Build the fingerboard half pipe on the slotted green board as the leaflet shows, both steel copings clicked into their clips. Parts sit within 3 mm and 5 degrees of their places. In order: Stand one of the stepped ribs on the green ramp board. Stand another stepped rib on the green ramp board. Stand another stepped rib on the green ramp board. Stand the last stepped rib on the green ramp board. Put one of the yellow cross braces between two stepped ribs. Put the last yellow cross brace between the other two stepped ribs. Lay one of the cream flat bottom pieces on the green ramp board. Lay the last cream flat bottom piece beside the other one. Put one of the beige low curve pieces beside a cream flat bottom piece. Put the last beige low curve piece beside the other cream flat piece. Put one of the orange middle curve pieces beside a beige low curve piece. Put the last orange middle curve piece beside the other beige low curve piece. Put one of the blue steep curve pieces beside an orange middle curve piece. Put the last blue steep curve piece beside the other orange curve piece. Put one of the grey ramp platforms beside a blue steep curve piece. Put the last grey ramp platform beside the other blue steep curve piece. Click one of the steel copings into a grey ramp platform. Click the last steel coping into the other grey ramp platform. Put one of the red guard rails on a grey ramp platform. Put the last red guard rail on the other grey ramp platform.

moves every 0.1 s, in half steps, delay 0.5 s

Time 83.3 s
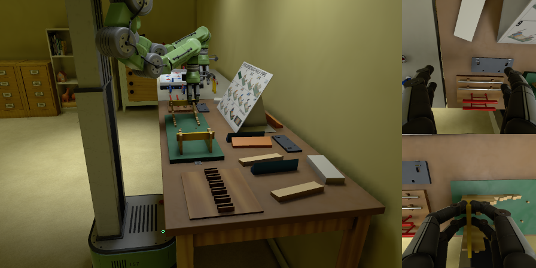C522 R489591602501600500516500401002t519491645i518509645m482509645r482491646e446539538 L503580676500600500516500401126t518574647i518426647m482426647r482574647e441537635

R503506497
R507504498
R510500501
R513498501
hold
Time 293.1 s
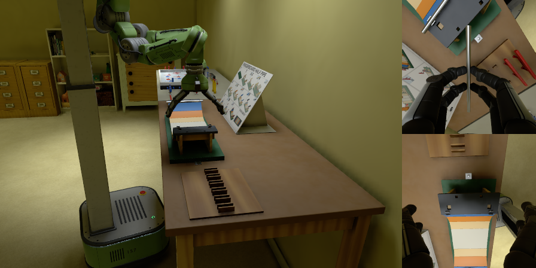C522 R494577498501600498401500484126t519404631i518596632m482596633r482404632e433526545 L495578626499600499420500560003t519508646i518489646m482490646r482509646e418513636

B467444500
B467444500
B469446500
B471450500
B474455500
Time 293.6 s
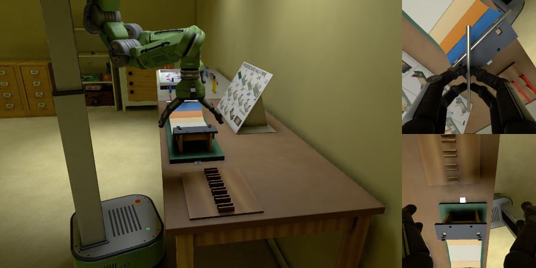C522 R491577471501600498401501484126t519404631i518596632m482596633r482404632e430526520 L491578599499600500420500560003t519508646i518489646m482490646r482509646e415513611

B478462500
B482470500
B487479500
B493488500
hold
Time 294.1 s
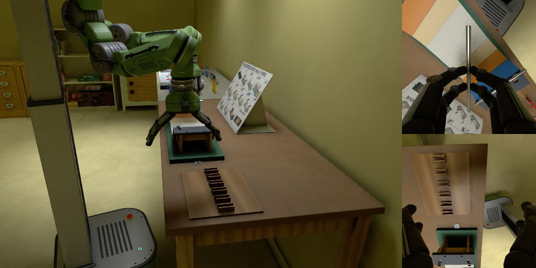C522 R487577437501600498401501484126t519404631i518596632m482596633r482404632e426526486 L487578565499600500420499560003t519508646i518489646m482490646r482509646e412513577

hold
Li500516493
hold
hold
hold
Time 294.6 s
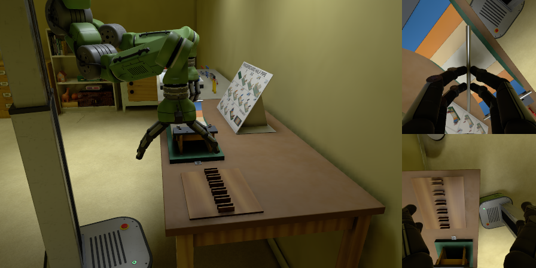C522 R484577420501600499401501484126t519404631i518596632m482596633r482404632e424526469 L485577548500600500420500560003t519508646i518489646m482490646r482509646e409513560

hold
hold
hold
L502492477500512500500
L506486443500528500500
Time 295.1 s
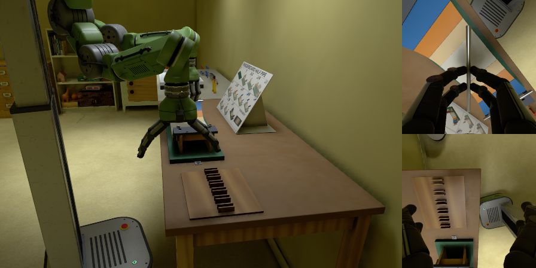C522 R485577421501600498401500484126t519404631i518596632m482596633r482404632e424526469 L486578549499600500420500560003t519508646i518490646m482490646r482509646e410513560

L512484408500546503500
L516486385500558503500
L520496375499568499500
L520510377497570497500
L517528396497558497500
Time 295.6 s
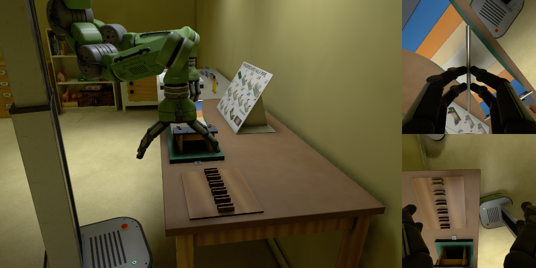C522 R485577421501600498401500484126t519404631i518596632m482596633r482404632e424526469 L486577546499600500422500562003t519508646i518490646m482490646r482509646e410513559

L512540422497542497500
L505536456497522497500
L501524487
L497512503
hold
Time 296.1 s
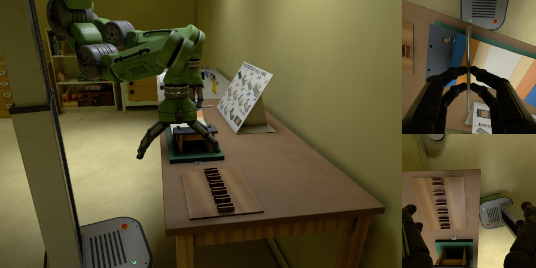C522 R485577420501600498401500484126t519404631i518596632m482596633r482404632e424526469 L491576516498600501466499594003t519508646i518490646m482490646r482509646e421510546

R497498500
hold
hold
L497498503
L497498506500502497500
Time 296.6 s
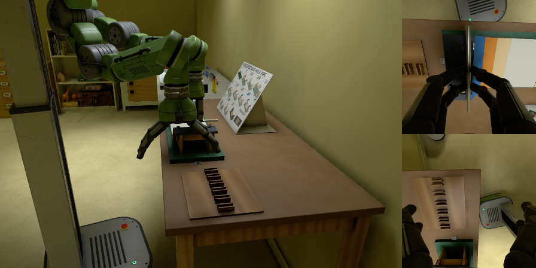C522 R485577420501600498401500484126t519404631i518596632m482596633r482404632e424526469 L493584505500600500485500599003t519508646i518490646m482490646r482509646e425511540

L496504504
L497510503
L497512500
L497512500
L499506499500500500500
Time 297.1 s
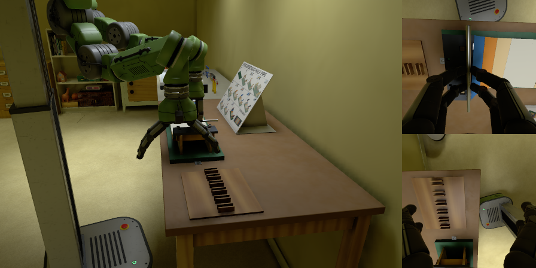C522 R485577420501600498401500484126t519404631i518596632m482596633r482404632e424526469 L493584506500600500484500599003t519508646i518490646m482490646r482509646e425511541

L499502501
L499500501
hold
hold
hold
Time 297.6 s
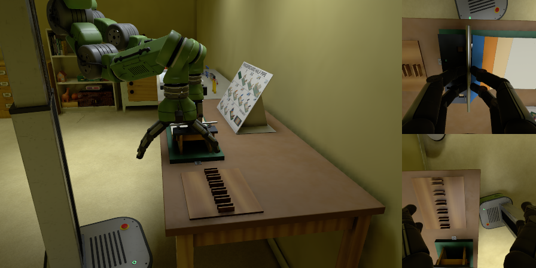C522 R485577420501600498401500484126t519404631i518596632m482596633r482404632e424526469 L493587506501600500485500599003t519508646i518490646m482490646r482509646e424512541

L496500502t500495498i500509497m500508497r500492497
Lt500499500i500501500m500501500r500499500
Lt500501500i500499500m500499500r500501500
L497498500t500501500i500498500m500498500r500501500
Lt500502499i500498500m500497500r500502499
L499496501t500502499i500497500m500497500r500502499
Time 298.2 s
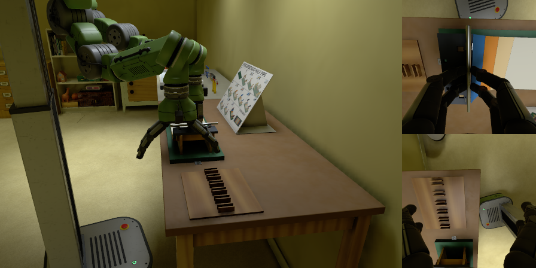C522 R485577420501600498401500484126t519404631i518596632m482596633r482404632e424526469 L493587506501600500485500599003t519508647i518489646m482490646r482509646e424512541

L499492501t500507500i500493500m500493500r500506500
L497488500t500506500i500495500m500495500r500505500
Li500498500m500497500
hold
L499498501
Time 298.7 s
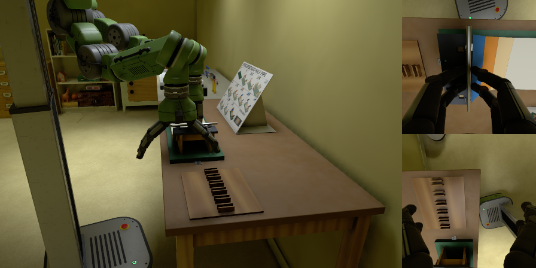C522 R485577420501600498401500484126t519404631i518596632m482596633r482404632e424526469 L493587506501600500485500599008t519511647i518487646m482488647r482512647e424513541

hold
Lt500497500i500502500m500503500r500498500
Lt500495500i500504500m500505500r500496500
L497498500
Lt500495500i500504500m500505500r500496500
Lt500495500i500504500m500505500r500496500
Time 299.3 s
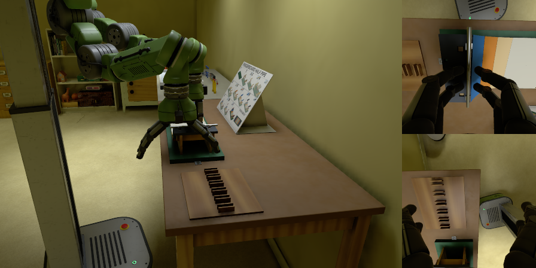C522 R485577420501600498401500484126t519404631i518596632m482596633r482404632e424526469 L493586506501600500485500599018t519517647i518483646m482483647r482517646e424512541

Lt500495500i500504500m500505500r500496500
L499500501t500495500i500504500m500505500r500496500
L499506501t500495500i500504500m500505500r500496500
L497512500i500504500m500504500r500495500
L497514500t499500500i500505500m500501500r500495500
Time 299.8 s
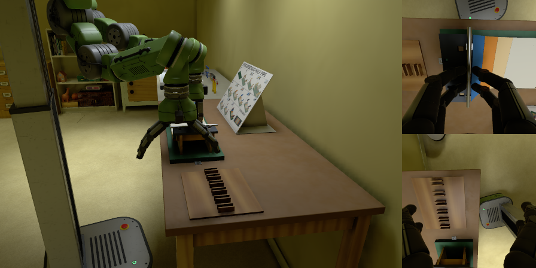C522 R485577420501600498401500484126t519404631i518596632m482596633r482404632e424526469 L493586506501600500485500599008t519511647i518487646m482488647r482513646e424512541

L494518503t500494497i500508496m500509496r500492496
L494518503r500493496
L494518503500500503500
Li500505498
hold
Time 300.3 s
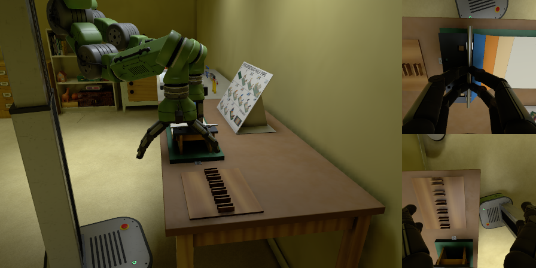C522 R485577420501600498401500484126t519404631i518596632m482596633r482404632e424526469 L493587506501600500485500599000t519506647i518492647m482494647r482508647e425512541

L494516503t500496498m500506497r500495498
L494512503t500499499i500502499m500502499r500498499
L494506503t500501500i500499500m500499500r500501500
L494504503t500501500m500499500r500502500
L494502503t500502500i500498500m500498500r500502500
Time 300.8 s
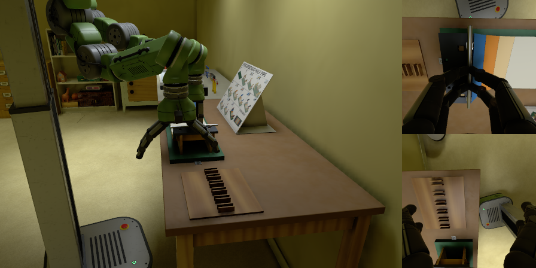C522 R484577420501600498401501484126t519404631i518596632m482596633r482404632e424526469 L493587506501600499486501599000t519505646i518494645m482495646r482507646e425512540

L494500503t500503500i500497500m500497500r500503500
L494496503t500507500i500493500m500492500r500507500
Lt500509501i500492501m500490501r500506501
L496496504500498500500t500506501i500494501m500493501
L491482522500490500500i500498501m500497501
L485468549500480500500
L477468582500474500500
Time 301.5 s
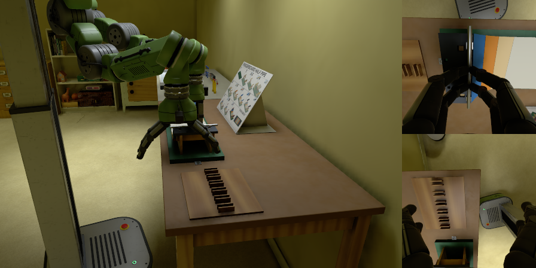C522 R485577420501600498401500484126t519404631i518596632m482596633r482404632e424526469 L493587506500600500485500599000t519507646i518492645m482493646r482509646e425512541

L468474609499470501500
L464480622497468503500
L464482625499466504500e454512553
L464486625499466504500
L464490625499466504500
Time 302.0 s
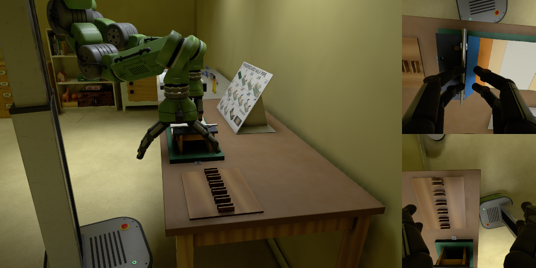C522 R485577420501600498401500484126t519404631i518596632m482596633r482404632e424526469 L492583511500600500478500598015t519515647i518485646m482484647r482514646e422512544

L466492626500464506500
L466494626500462506500
L466496626500462506500
L464498627500460506500
L466502626503460503500
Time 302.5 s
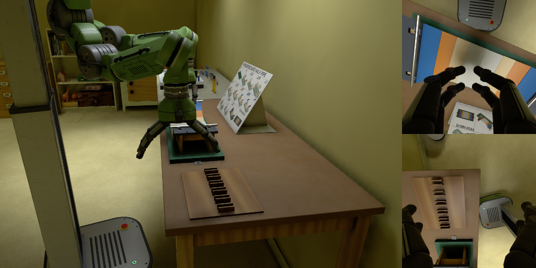C522 R485577421501600498401500484126t519404631i518596632m482596633r482404632e424526469 L483577542499600497450502587014t519515647i518486647m482485647r482514646e408515558

L466506626504460501500
L467510625504460501500
L468512626506460500500
L468516626507462498500
L468518626507462498500
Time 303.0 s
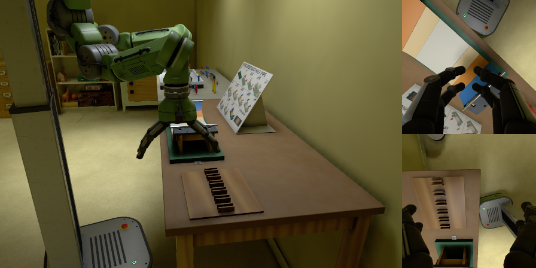C522 R485577420501600498401500484126t519404631i518596632m482596633r482404632e424526469 L474576576496600494423500564014t519515647i518486647m482485647r482514646e401514568

L471520626507464498500
L473520627507466498500
L473524624506468500500
L474526623504468498500
L475532616504468498500
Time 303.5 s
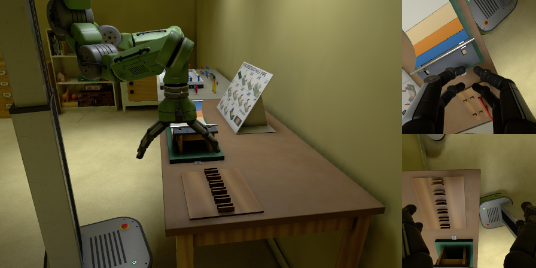C522 R485577420501600498401501484126t519404631i518596632m482596633r482404632e424526469 L466579609498600496405499532014t519515647i518486647m482485647r482514646e400515576

L479534600504468498500
L487528561504480498500
L494522524
hold
L500502497503500500500
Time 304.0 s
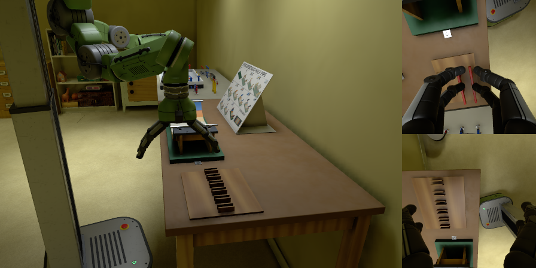C522 R485577420501600498401501484126t519404631i518596632m482596633r482404632e424526469 L460584639499600498400499504014t519515647i518486647m482485647r482514646e405515590

hold
hold
hold
hold
L497512497500498500500
